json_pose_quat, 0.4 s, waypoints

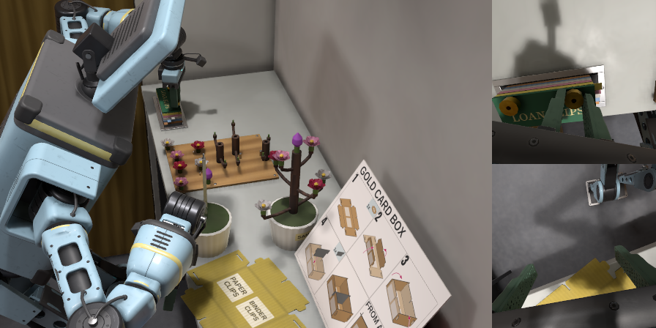R 290 -296 79, -20 0 -98, 0 100 0, 110. L 285 484 69, 1 0 -100, -19 -98 0, 25. Base. Camera 390 -1347 1183, 5 80 -60, 100 -6 0
{"right": {"position": [0.290, -0.296, 0.079], "rotation": [0.101, -0.001, -0.995, 0.000], "gripper": 0.110}, "left": {"position": [0.285, 0.484, 0.069], "rotation": [0.001, -0.995, 0.096, -0.003], "gripper": 0.025}, "base": [0.000, 0.000, 0.000]}

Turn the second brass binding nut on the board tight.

{"right": {"position": [0.289, -0.296, 0.079]}, "left": {"position": [0.284, 0.483, 0.069], "gripper": 0.038}}
